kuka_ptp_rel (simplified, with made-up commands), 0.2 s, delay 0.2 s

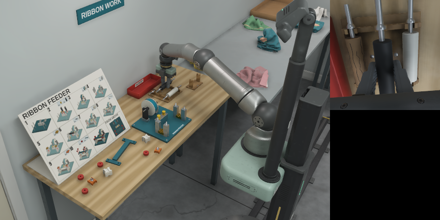R joints 10 65 -20 49 20 68 63, 710 -219 61, 0 0 -100, -100 -1 0, 25. Torso joints 559. Base. Camera -328 1265 1174, 47 -67 -58, -81 -58 1

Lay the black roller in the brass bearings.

PTP_REL {A1 -4.96, A2 -7.82, A3 -1.45, A4 12.83, A5 -0.02, A6 -4.38, A7 0.25}
GRIP(17.1)
